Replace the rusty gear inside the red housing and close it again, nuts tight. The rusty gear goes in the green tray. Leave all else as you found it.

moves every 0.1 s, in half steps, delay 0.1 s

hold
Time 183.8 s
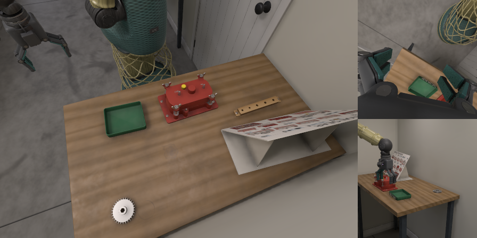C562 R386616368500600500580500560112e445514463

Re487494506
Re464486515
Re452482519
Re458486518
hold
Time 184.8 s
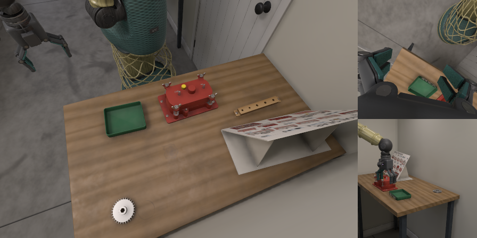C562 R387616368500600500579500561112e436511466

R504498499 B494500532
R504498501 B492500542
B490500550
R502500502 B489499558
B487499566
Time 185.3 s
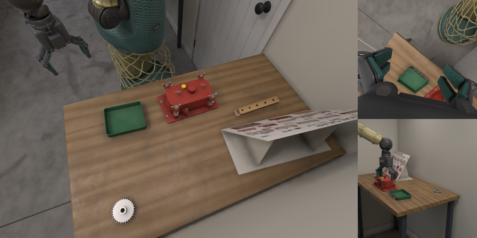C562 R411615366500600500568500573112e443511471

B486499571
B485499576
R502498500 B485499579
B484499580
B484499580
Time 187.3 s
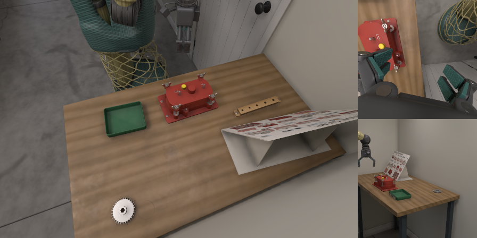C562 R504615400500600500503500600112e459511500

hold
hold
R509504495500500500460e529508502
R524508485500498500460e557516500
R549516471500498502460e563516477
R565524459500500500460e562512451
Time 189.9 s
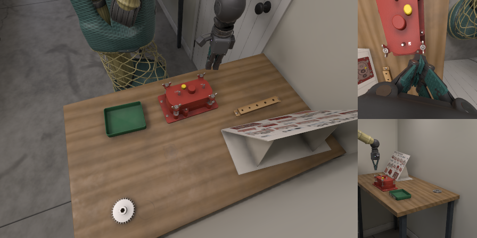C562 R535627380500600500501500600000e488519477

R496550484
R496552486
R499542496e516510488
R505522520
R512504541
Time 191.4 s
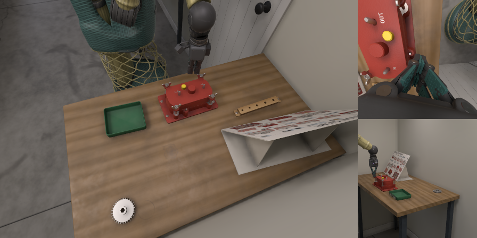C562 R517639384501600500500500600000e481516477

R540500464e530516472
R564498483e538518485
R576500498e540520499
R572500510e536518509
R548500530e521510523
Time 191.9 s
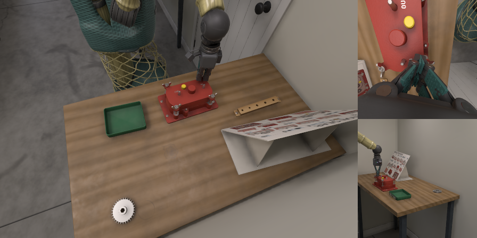C562 R531639376499600500500500600000e491521471

R526496543e505500536
R503496550e491494540
R485498551e481490541
R459498536e470484530
R436498521e462480517
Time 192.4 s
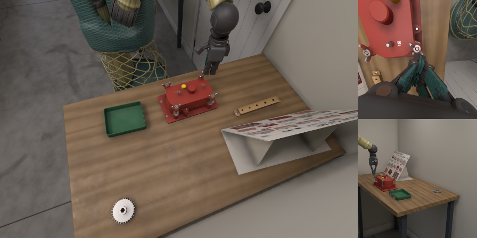C562 R533639387500600500500500600000e489520481

R424500504e460480503
R430498489e462484491
R452500472e479490477
R474500457e495498464
R495500450e511504460
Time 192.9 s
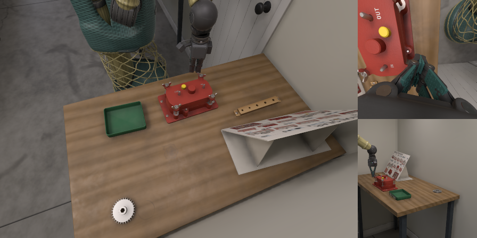C562 R518639386501600500500500600000e481516479

R514500452e519510461
R542500466e531514474
R564500483e539520487
R574498498e540520499
R572500510e534518510
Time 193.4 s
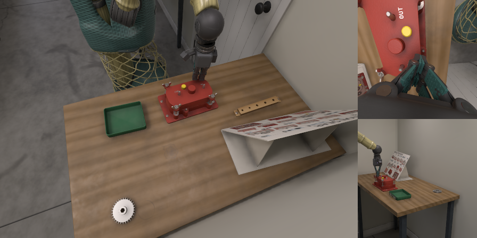C562 R524639376500600500500500600000e487519470

R550498529e519508524
R526498543e505500536
R503498550e491492540
R485498551e481490541
R459498536e470484530
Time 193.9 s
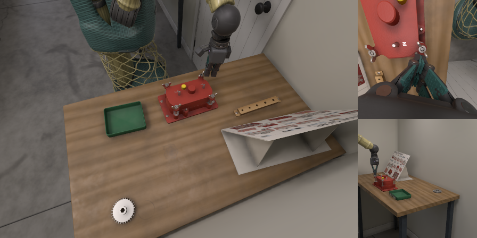C562 R535639383500600500500500600000e491521477

R438498521e462480517
R434498505e464482505
R443498496e471486498
R461500495e481492495
R475500495e488496498
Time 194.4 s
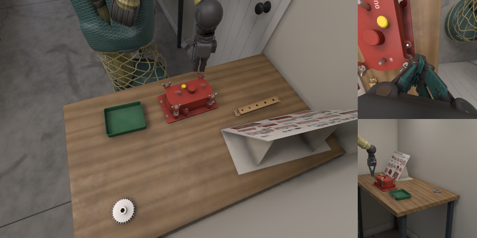C562 R522639388500600500500500600000e483517481

R486500498e496498499
hold
hold
hold
R497498492
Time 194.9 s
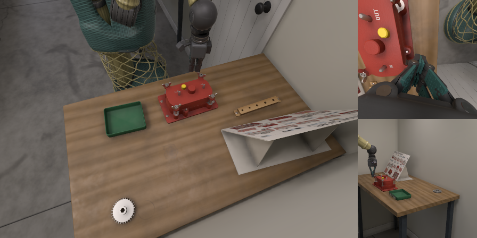C562 R518639387500600500500500600000e481516480

R494498483
R492498475
R492500471
R501500462
R514500456e520510467
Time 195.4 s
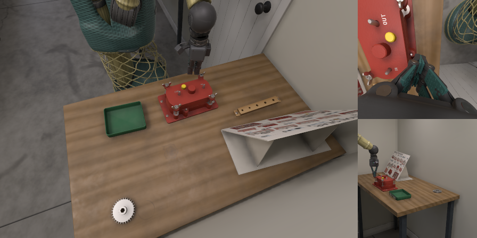C562 R517639382500600500500500600000e481516474

R540500466e531516476
R564500483e537518487
R574498498e538520499
R572500510e536518509
R550498529e521508523
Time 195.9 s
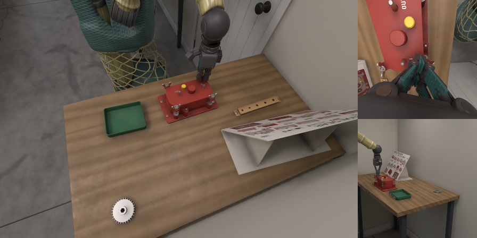C562 R529639376500600500500500600000e489520470

R526496543e505500534
R503496550e489494540
R485498551e479490541
R459498536e470484530
R436498521e462480517
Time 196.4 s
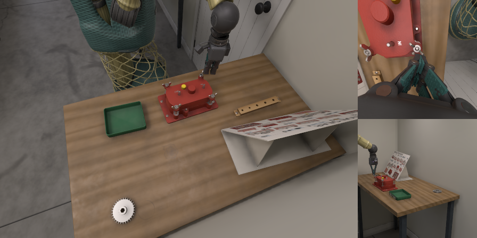C562 R533639387500600499500501600000e488520481

R424500504e460480503
R426498490e465484493
R450500473e481490476
R474500457e497498464
R495500450e511506460
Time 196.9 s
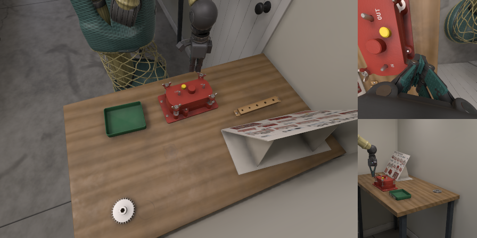C562 R518638386501600500500500600000e480516479

R514500452
R542500466
R564500483
R577498500e540520501
R572498512e538518513
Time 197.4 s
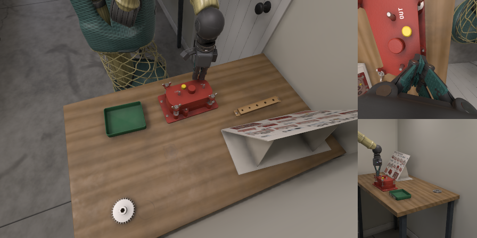C562 R524638376500600500500500600000e486519470

R544484512e518508516
R511474507500504498534
R480478513500514498500
R463490521500522498500
R463496523500526500500
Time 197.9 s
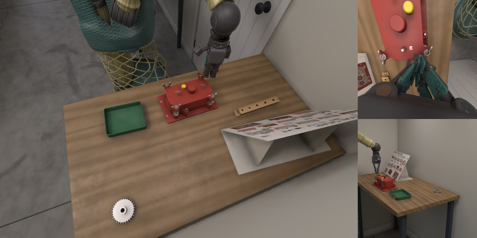C562 R533635378500600500505500600012e490521474

R468498518500526500500
R483500510500516500500
hold
R498500500500500502500
hold
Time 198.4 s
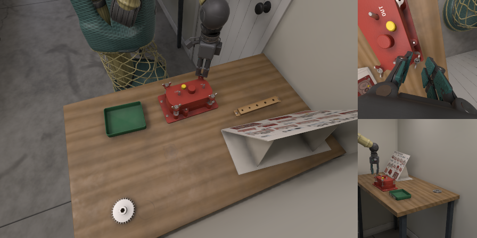C562 R526634382501600500521500598034e489520480

hold
R500510502
R500522500e513506494
R500528500
R500526500
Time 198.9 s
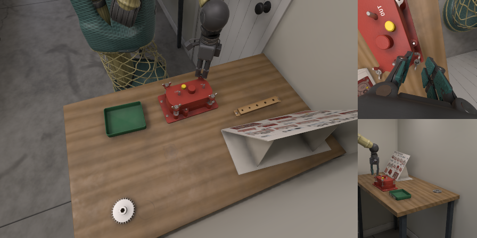C562 R526637382500600500521500598034e490521480

R500514500
hold
R500498502
R500498502500500500466
hold
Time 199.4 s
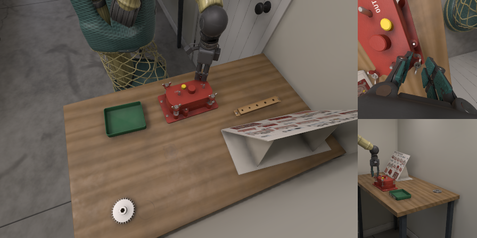C562 R526640382500600500521500598034e491521478

hold
hold
hold
hold
R500500500500488500500
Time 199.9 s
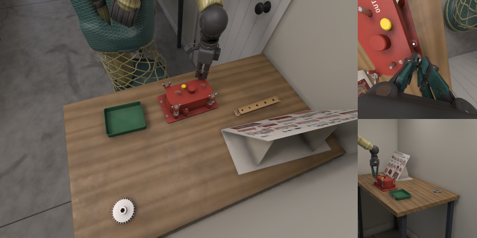C562 R526640382500600500521500598012e491521478

R500498500500468500500
R500498500500444500500e455480470
R500498500500422500500
R500496500502410500500e426472444
R500496500502406500500
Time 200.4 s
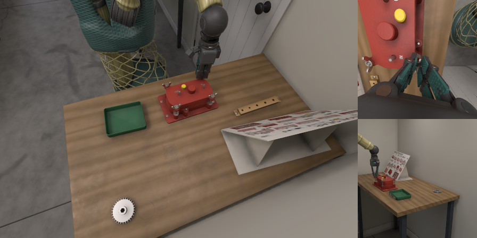C562 R526640382499600499482500598012e483517472

R500496500502406498500e420478434
R500494502502406498500
R500496502502416500500e441490450
R500498502500432500500e479496481
R502498502500456500500e502500502
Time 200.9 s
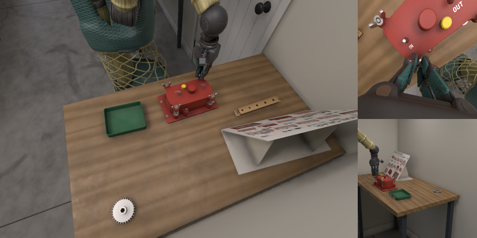C562 R526639382500600500414500551012e463512456

R500498502500480500500
hold
hold
hold
R500486502e513500522
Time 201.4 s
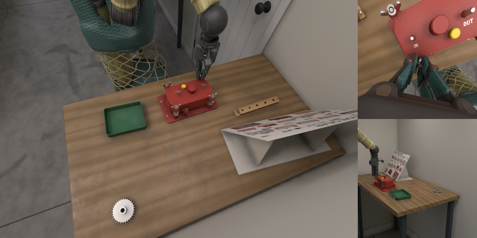C562 R526639382500600500405500532012e463512456

R502474502500502500500e526500543
R515466504498508500500e540504553
R529468508500516500500e559512561
R552480511500526502500e590526568
R571498515500532502500e601536559
